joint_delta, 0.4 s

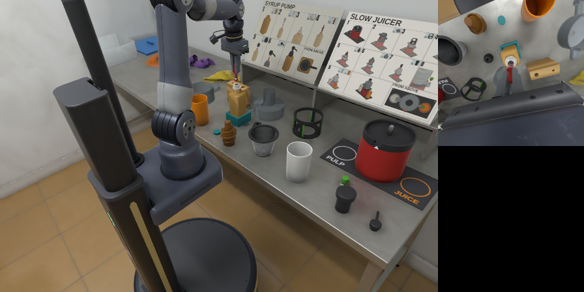R joints -18 20 85 0 75 19, 451 125 249, -1 0 -100, 3 100 0, 9. Torso joints 482. Base. Camera -293 -681 727, 48 62 -62, 75 -66 -9

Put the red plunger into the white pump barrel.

R500518533500450500497 B500500500
